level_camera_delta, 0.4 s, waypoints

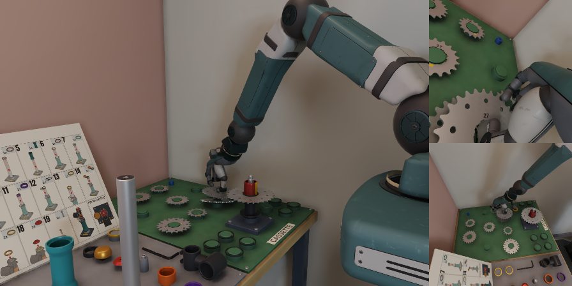R 1 375 1060, -4 100 -2, -47 0 88, 20, tips 17 22 107, 17 70 107, 6 44 66. Base. Camera 405, 0 20 98, 100 1 0

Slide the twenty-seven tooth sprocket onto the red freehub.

R481498524500498499485t499504498i501496499m500500501 B500500500
